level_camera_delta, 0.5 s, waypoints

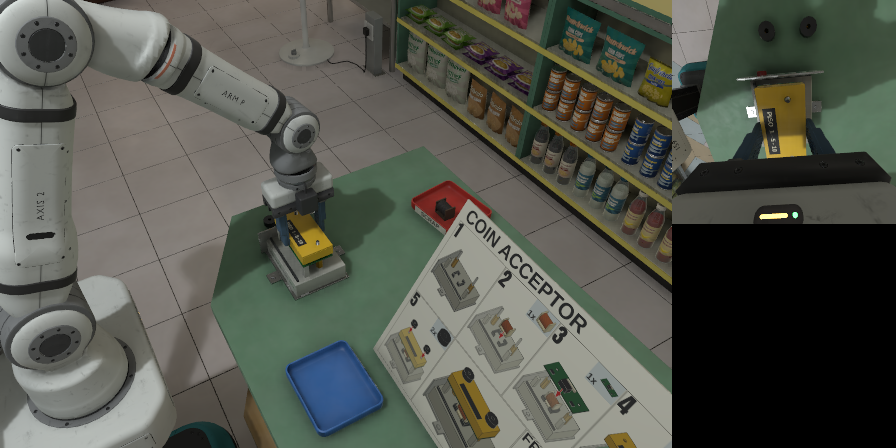R -86 718 734, 0 100 0, 88 0 47, 57. Base. Camera 807, -3 69 72, 100 4 0

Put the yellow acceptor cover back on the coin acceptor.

R500506500501501500515 B500500500
